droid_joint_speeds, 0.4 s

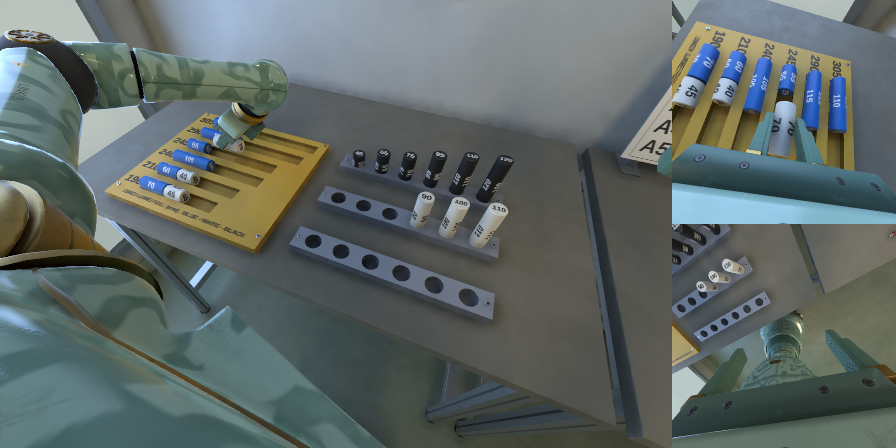R joints 138 29 -93 101 -95 122 -148, 399 -100 354, 0 0 -100, 0 -100 0, 110. L joints 99 71 -108 92 97 -122 -10, 434 597 71, -17 65 -74, 97 25 -1, 29. Torso joints 293. Base. Head 38 52. Camera 143 47 472, 49 38 -79, 61 -79 0

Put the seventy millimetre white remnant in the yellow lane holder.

[0.00, 0.00, 0.00, 0.00, 0.00, 0.00, 0.00, 0.00, -0.03, 0.00, -0.01, -0.04, -0.08, 0.02, -0.02, 1.00, 0.000, 0.000, 0.000, 0.000, 0.00, 0.00]
